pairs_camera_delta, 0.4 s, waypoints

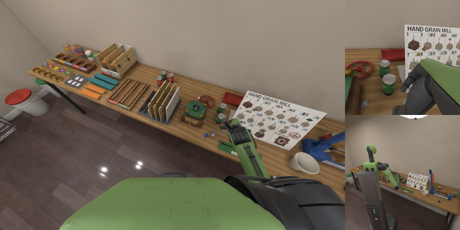R 307 61 690, -24 18 95, 83 -47 30, 20, tips 15 23 125, 15 71 126, 6 44 74, -10 40 66. Base. Head 0 58. Camera 803, 0 -53 -85

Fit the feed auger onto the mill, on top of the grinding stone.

position x=+0 y=+13 z=+20 rotation rx=+0.0 ry=-1.2 rz=-1.9 grip=+6 thumb thumb_x=+0 thumb_y=-5 thumb_z=+0 index index_x=+0 index_y=+5 index_z=+0 middle middle_x=+0 middle_y=+0 middle_z=-1 ring ring_x=+0 ring_y=+0 ring_z=+0 | base forward=+0 left=+0 turn_left=+0.0
